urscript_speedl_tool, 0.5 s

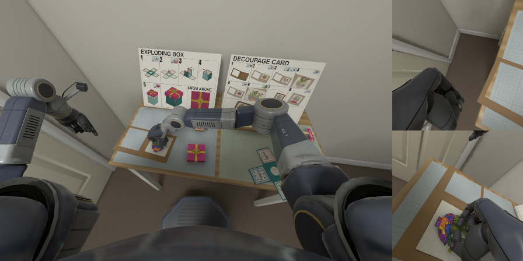R -182 580 307, -3 99 -12, -95 1 32, 0, tips 18 37 106, 19 58 107, 7 44 67, -10 42 60, -21 40 54. L -439 480 304, 38 85 -37, 60 -53 -60, 0, tips 21 -44 80, 17 -47 124, 6 -44 74, -10 -40 66, -22 -38 60. Base. Head 0 56. Camera 580, 0 83 56, 100 0 0

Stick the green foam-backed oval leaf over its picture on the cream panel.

speedl(in_tool([0.000, 0.000, -0.001, 0.00, 0.00, 0.00]), a=5) # right
rq_move(239) # right
set_thumb([0.000, -0.013, 0.004]) # right
set_index([-0.002, 0.010, 0.003]) # right
set_middle([-0.001, 0.000, 0.010]) # right
set_ring([0.000, 0.000, 0.008]) # right
set_little([0.000, -0.001, 0.006]) # right
speedl(in_tool([0.000, 0.000, 0.000, 0.00, 0.00, 0.00]), a=5) # left
rq_move(255) # left
set_thumb([0.000, 0.000, 0.000]) # left
set_index([0.000, 0.000, 0.000]) # left
set_middle([0.000, 0.000, 0.000]) # left
set_ring([0.000, 0.000, 0.000]) # left
set_little([0.000, 0.000, 0.000]) # left
set_base([0.000, 0.000, 0.000])
set_head([0.00, 0.00])
